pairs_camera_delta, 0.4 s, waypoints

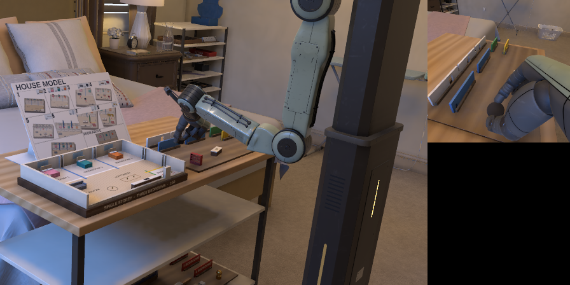R -112 -17 1880, -47 68 56, 62 -19 76, 13, tips 20 34 148, 21 79 150, 8 54 76, -13 51 67. Base. Camera 658, 10 -95 -30

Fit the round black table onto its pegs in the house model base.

position x=-70 y=+28 z=-129 rotation rx=+1.0 ry=-16.1 rz=-4.9 grip=-13 thumb thumb_x=+1 thumb_y=+11 thumb_z=-3 index index_x=+1 index_y=-10 index_z=-2 middle middle_x=+0 middle_y=+0 middle_z=+0 ring ring_x=+0 ring_y=+0 ring_z=+0
